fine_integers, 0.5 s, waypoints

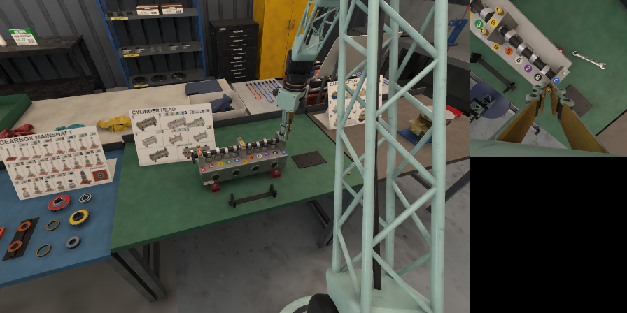R 762 -259 1013, 0 0 -100, 58 -81 0, 12. Base. Head -16 43. Camera 60 187 1621, 70 -20 -68, -27 -96 0
76190,-25858,101331,-29925,-9562,-33,1163,0,0,0,-2786,7526

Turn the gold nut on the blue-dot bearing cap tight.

76190,-25858,101331,-31345,-2181,-32,0,-1,8,0,-2789,7525
